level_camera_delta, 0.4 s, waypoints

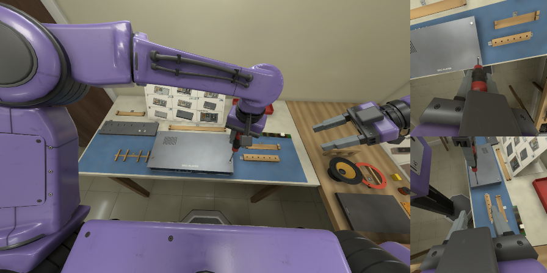R 344 331 227, -70 71 5, 7 0 100, 55. L 110 380 245, 0 100 0, 91 0 -42, 30. Base. Head 2 55. Camera 590, 0 82 57, 100 0 0

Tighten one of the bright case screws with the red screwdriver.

R500500500 L496499503500363500491 B500500500
